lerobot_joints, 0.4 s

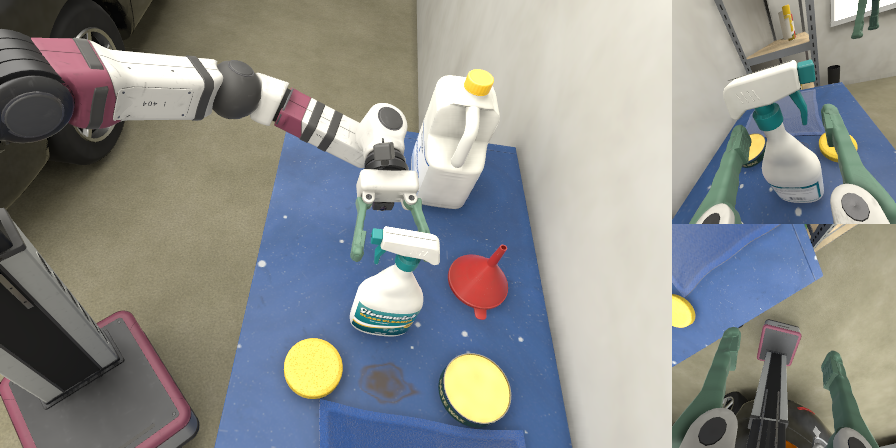R joints 89 -8 29 -164 110 -149, 522 77 230, 0 0 -100, 0 -100 0, 100. L joints -6 67 53 -20 72 -106, 419 519 206, 79 -58 -17, -59 -81 0, 88. Torso joints 823. Camera 593 194 745, -39 43 -81, 63 77 11
{"right_j1.pos": 89.0, "right_j2.pos": -7.6, "right_j3.pos": 29.0, "right_j4.pos": -163.8, "right_j5.pos": 110.0, "right_j6.pos": -148.6, "right_grip.pos": 100, "left_j1.pos": -6.2, "left_j2.pos": 67.4, "left_j3.pos": 53.2, "left_j4.pos": -19.6, "left_j5.pos": 71.6, "left_j6.pos": -105.9, "left_grip.pos": 88, "t1.pos": 823.1}

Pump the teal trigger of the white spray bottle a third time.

{"right_j1.pos": 89.3, "right_j2.pos": -7.5, "right_j3.pos": 28.2, "right_j4.pos": -163.7, "right_j5.pos": 109.6, "right_j6.pos": -148.8, "right_grip.pos": 100, "left_j1.pos": -11.5, "left_j2.pos": 71.6, "left_j3.pos": 42.9, "left_j4.pos": -12.9, "left_j5.pos": 84.6, "left_j6.pos": -110.0, "left_grip.pos": 100, "t1.pos": 823.1}
